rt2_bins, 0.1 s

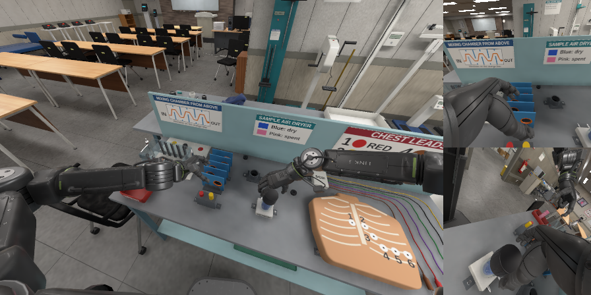R 436 -170 158, 1 0 -100, -15 99 0, 72, tips 12 -3 104, 18 82 105, 4 82 105, -11 82 102, -23 82 89. L 462 86 236, 11 -60 -79, -99 -17 0, 64, tips 12 -1 105, 20 -78 106, 5 -78 105, -9 -34 55, -18 -32 50. Base. Camera 136 6 693, 70 5 -71, 7 -100 0

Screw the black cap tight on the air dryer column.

0 125 121 134 125 116 128 26 128 128 128 128 128 128 128 128 128 128 128 128 128 128 128 128 128 128 128 128 128 52 128 128 128 128 128 128 128 128 128 128 128 128 128 128 128 128 128 128
